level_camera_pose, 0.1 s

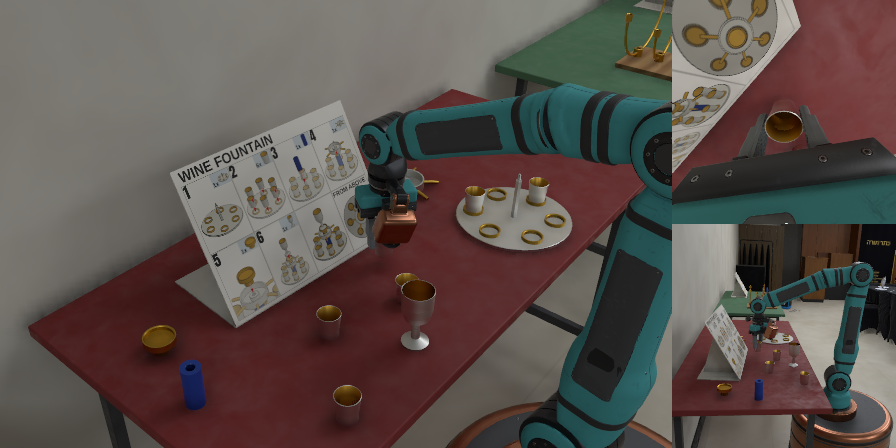R 90 838 1188, 0 100 0, 97 0 24, 43. Camera 899, 0 56 83, 100 1 0
R522709547500600500597500524043

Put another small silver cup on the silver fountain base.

R527699551500600500599500514029
